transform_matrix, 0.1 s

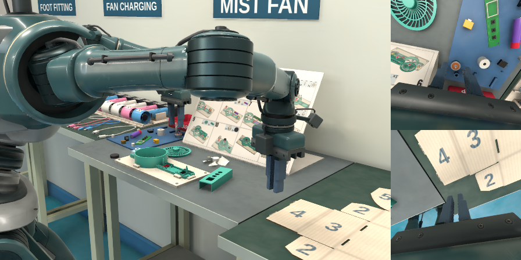R 439 -339 98, 0 0 -100, 3 -100 0, 10. L 550 337 63, 0 0 -100, -24 97 0, 36. Base. Camera -109 -980 452, 47 84 -27, 87 -49 0
right matrix: 1.000 0.030 0.001 0.439 0.030 -1.000 0.000 -0.339 0.001 0.000 -1.000 0.098; gripper: 0.010
left matrix: -0.970 -0.244 -0.003 0.550 -0.244 0.970 -0.001 0.337 0.003 -0.001 -1.000 0.063; gripper: 0.036
base: 0.000 0.000 0.000

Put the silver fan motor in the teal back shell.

right matrix: 1.000 0.030 0.000 0.439 0.030 -1.000 0.001 -0.339 0.000 -0.001 -1.000 0.098
left matrix: -0.983 -0.185 -0.003 0.556 -0.185 0.983 -0.001 0.342 0.003 -0.001 -1.000 0.058
